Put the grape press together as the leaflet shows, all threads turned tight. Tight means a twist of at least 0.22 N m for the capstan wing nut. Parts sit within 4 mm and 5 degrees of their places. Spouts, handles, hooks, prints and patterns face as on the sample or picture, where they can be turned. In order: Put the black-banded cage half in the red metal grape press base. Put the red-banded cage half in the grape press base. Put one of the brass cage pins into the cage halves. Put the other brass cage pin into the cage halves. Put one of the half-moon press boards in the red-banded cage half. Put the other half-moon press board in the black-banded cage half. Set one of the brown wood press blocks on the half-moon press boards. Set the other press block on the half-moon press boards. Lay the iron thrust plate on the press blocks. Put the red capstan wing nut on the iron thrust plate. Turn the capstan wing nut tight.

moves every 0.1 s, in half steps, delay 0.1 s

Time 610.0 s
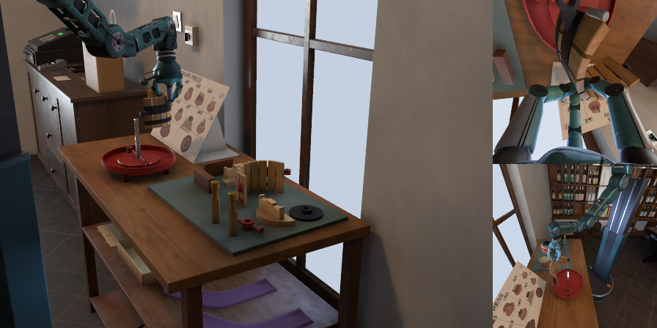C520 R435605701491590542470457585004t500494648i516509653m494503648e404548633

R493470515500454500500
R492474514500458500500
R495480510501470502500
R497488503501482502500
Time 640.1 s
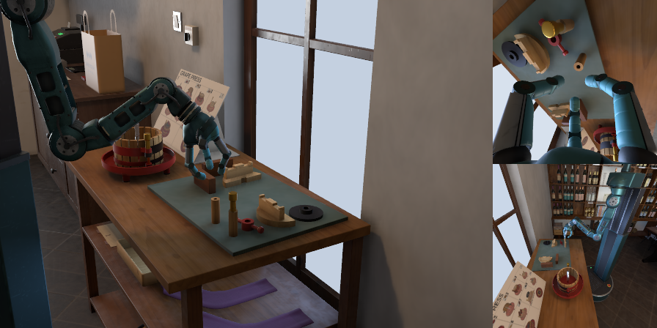C520 R478627587521596516409513539040t500472652i524514653m475514653e391603579

R546506428499512498500
R533504450499508498500
R519502472499506498500
R509500488
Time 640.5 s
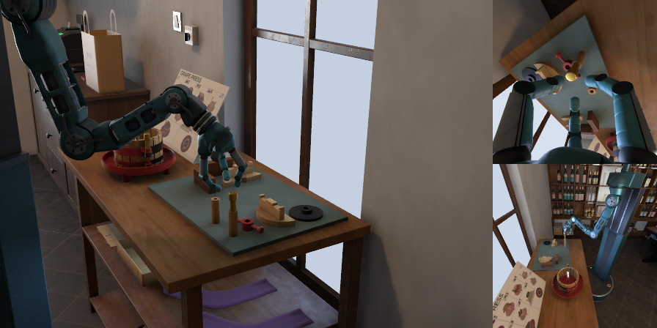C520 R488628572523596515412514546040t500472652i524514653m475514653e399601576

hold
hold
R503518503
R508534505t500502500i498499500m502499500
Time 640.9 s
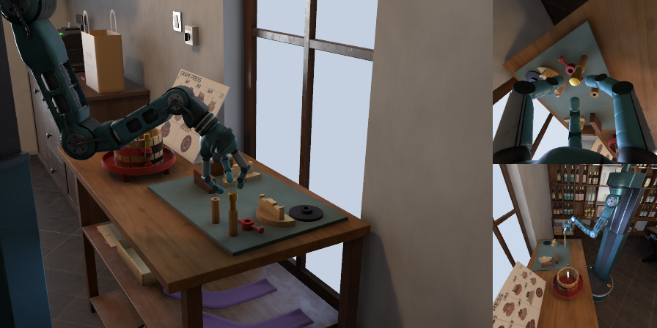C520 R489628570524596515413514547040t500472652i524514653m475514653e400601575

R511538507t500504499i495497498m506497498
R508532505500502500500t500502500i498499500m502499500
R503520503t500504499i494497498m506497498
Rt500500501i501501501m499501501
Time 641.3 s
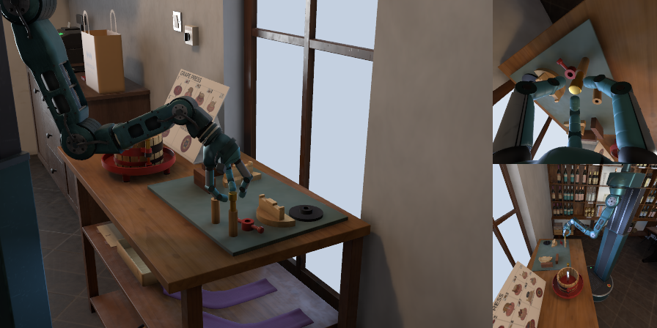C520 R491635571524596515413514548033t500475652i521512652m479512652e399601576

R500500500
Rt500501501i500500501m501500501
Rt500507500i493496500m507496500
Ri495497500m505497500
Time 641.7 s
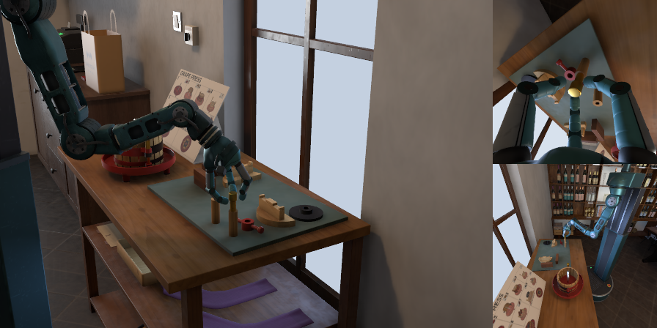C520 R491636571524596515413514548031t500476653i521512653m479512653e399601576

Rt500506498i493496497m507496497
Rt500510495i487493493m513493493
Rt500514493i481489489m519489489
R500494500t500514493m518489489
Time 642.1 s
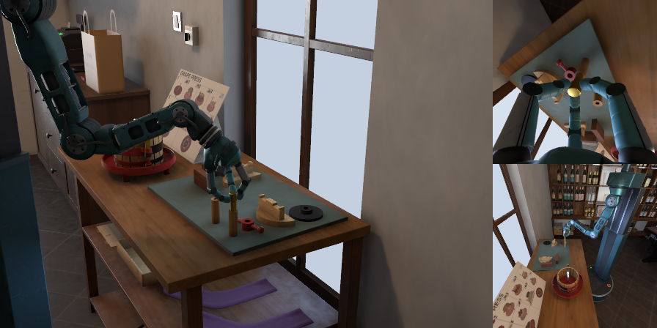C520 R491636571524596514413514548017t500483651i515509651m485509651e399601576

R500474500
R500448500
R500420500
R498404505
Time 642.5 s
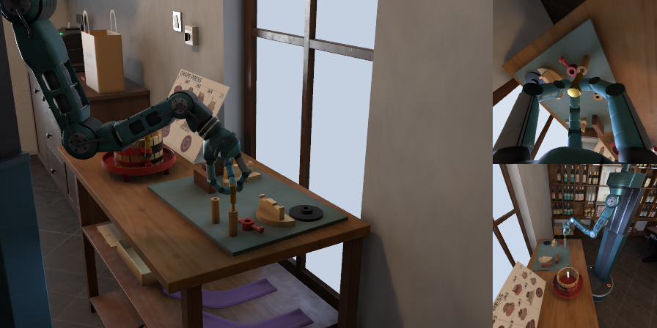C520 R491629571524596514413514548016t500484651i514508651m486508651e400600576

R482420532501498502500
R464448564499496503500
R452472584499494503500
R446484590499494503500
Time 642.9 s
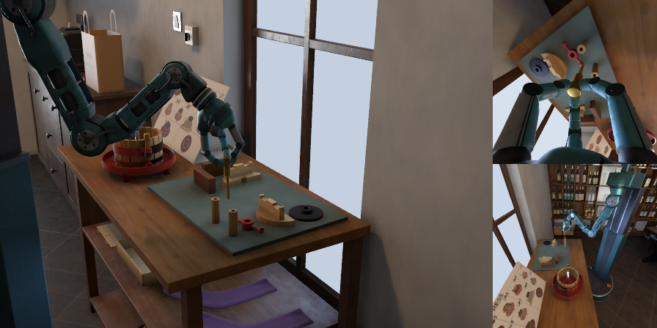C520 R485614583523596514412514546016t500484651i514508651m486508651e403600579

R447486592501494502500
R448486591501494502500
R448488591501492502500
R449488593501492502500
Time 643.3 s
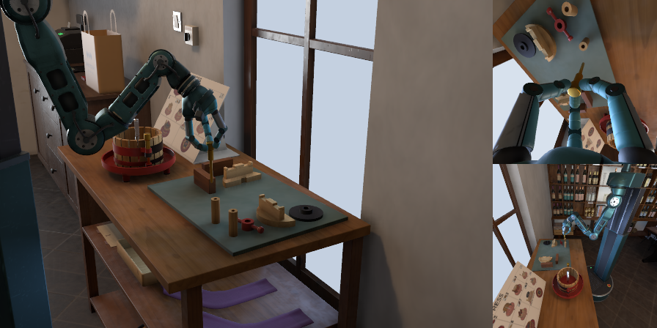C520 R474611600522597515410514542016t500484651i514508651m486508651e399601584

R452486594501494502500
R452486594501494502500
R452486594500494500500
R451484593500494500500
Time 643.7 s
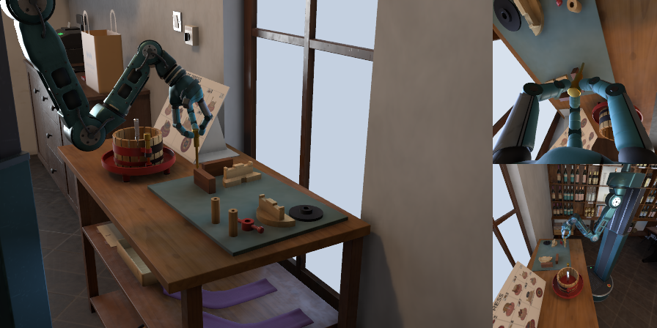C520 R462608623521597515408514537016t500484651i514508651m486508651e396600593

R452484594500492500500
R454486594500492500500
R452486594502494499500
R451486593502494499500
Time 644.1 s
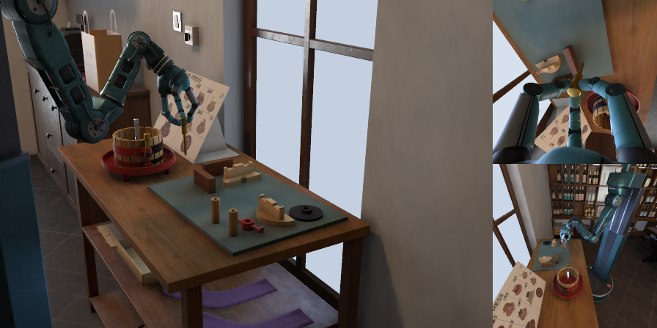C520 R453605641520597516407514533016t500484651i514508651m486508651e395599600

R451486593500492500500
R449486593500492500500
R447488592500494500500
R447490592502494499500
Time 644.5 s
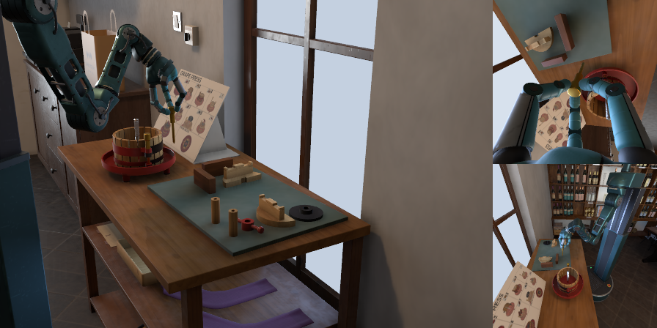C520 R440602664520596517405515528016t500484651i514508651m486508651e392594615

R446490590502492499500
R443490587500492500500
R440492586500494500500
R438494587501494502500
